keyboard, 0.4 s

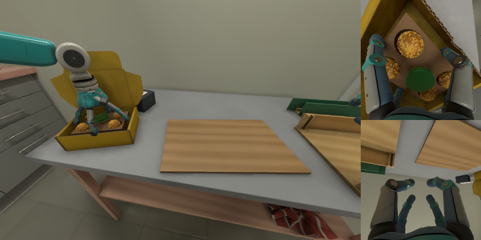R 398 131 222, -24 64 73, -81 -54 21, 38, tips 0 -26 123, 25 0 123, 0 26 123, -26 0 123. L -286 264 359, 0 100 -1, 13 -1 -99, 109, tips 0 58 124, 87 0 115, 0 -65 123, -87 0 115. Base. Head 17 35. Camera 320, 0 58 81, 100 0 0

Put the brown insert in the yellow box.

L> f33 x15
